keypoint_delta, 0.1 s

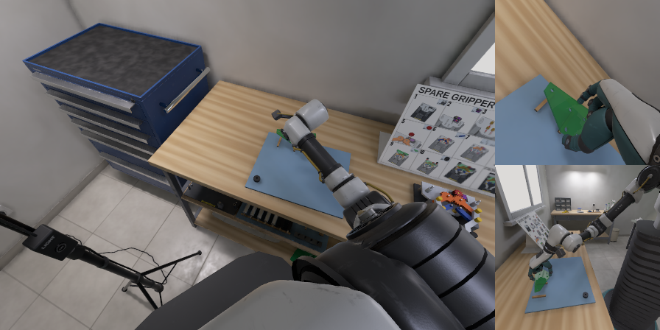R 188 614 594, 0 100 0, 13 0 99, 40, tips 15 10 124, 15 85 125, 7 44 65, -10 41 57, -21 41 53. Base. Head -31 53. Camera 1493, 0 80 59, 100 0 0

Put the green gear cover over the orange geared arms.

R519470477512500515487500486t501518498i502482499m500501498r499500499l500501498 B500500500 E500500
